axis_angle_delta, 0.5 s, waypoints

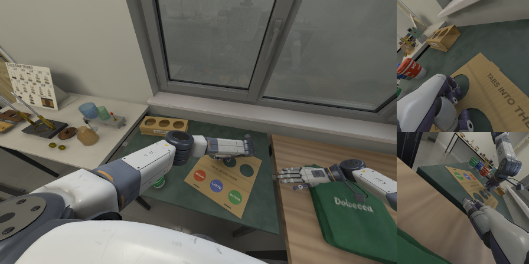R 506 -384 727, -2 15 -99, -13 98 15, 29, tips 55 104 74, 26 143 96, 4 153 102, -18 145 97, -39 120 88. L 565 9 715, 0 0 -100, -29 -96 0, 18, tips 17 -24 106, 17 -70 107, 6 -43 74, -10 -40 66, -22 -39 60. Base. Camera 126 22 1402, 65 19 -74, 28 -96 0

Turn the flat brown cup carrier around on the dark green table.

right position: 0.0 0.0 0.0; gripper: 2.9; thumb: 0.0 0.0 0.0; index: 0.0 0.1 0.0; middle: 0.0 0.0 0.0; ring: 0.0 -0.1 0.1; little: -0.1 0.2 -0.3
left position: 0.0 -0.1 -0.1; rotation: -0.62 0.76 -0.21 0.2; gripper: 1.0; thumb: 0.0 -0.5 0.0; index: 0.1 0.7 0.1; middle: 0.0 0.0 0.0; ring: 0.0 0.0 0.0; little: 0.0 0.0 0.0
base: 0.0 0.0 0.0
